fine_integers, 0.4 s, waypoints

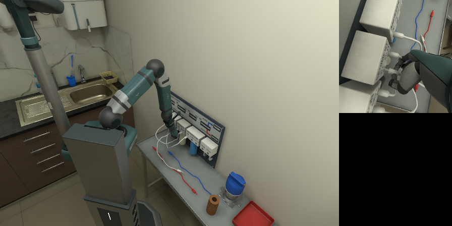R 450 -267 972, 74 10 -66, -56 -44 -70, 2, tips 17 34 106, 20 57 108, 6 45 63. Base. Camera -619 -429 1933, 79 15 -59, 21 -98 3
45001,-26687,97153,-21370,12602,-8809,191,1715,3399,10645,1974,5668,10843,600,4513,6267,0,0,0

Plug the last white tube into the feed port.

45917,-27712,97434,-21495,12388,-8839,0,2092,6017,8836,2421,3261,8933,600,4513,6366,7,-1,1
